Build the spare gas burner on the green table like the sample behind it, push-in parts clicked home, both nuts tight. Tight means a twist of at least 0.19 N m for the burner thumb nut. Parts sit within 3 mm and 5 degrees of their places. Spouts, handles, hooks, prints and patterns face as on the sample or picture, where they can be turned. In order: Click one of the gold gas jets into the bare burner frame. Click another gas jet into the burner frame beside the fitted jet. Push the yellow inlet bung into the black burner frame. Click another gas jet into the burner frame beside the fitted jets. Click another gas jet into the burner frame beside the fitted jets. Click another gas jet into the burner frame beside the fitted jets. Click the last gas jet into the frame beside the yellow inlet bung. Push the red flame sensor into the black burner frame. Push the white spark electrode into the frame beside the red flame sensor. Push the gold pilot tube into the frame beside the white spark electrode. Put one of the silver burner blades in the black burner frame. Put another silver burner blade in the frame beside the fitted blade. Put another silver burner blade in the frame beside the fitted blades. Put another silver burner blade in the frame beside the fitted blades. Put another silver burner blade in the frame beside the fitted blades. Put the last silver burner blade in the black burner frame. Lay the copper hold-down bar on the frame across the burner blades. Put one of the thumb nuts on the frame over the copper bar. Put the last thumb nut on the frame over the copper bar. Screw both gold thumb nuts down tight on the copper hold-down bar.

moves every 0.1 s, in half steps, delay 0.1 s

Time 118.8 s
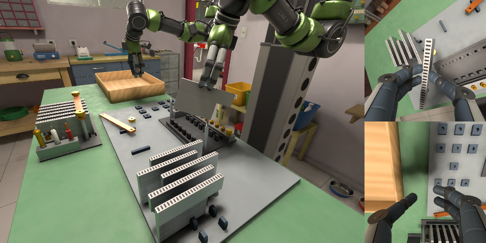C528 R447547451500600500562500422028t500477645i512522646m488523647e533502479 L515533360475591465494534594007t500512645i512489646m488489646e606506395

L488520582542432456500
L489544585535438458500
L490570583523444467500
L496590567512454482500
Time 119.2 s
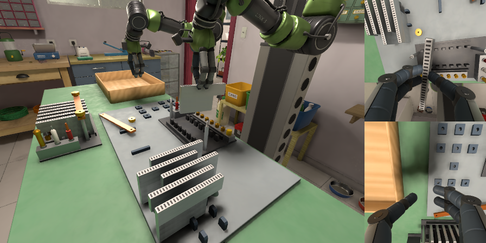C528 R446547451500600500562500422028t500477645i512522646m488523647e533502479 L513540375510598486460517590007t500512645i512489646m488489646e595504393

L500594541504470493500
L503576520
L503546505
hold
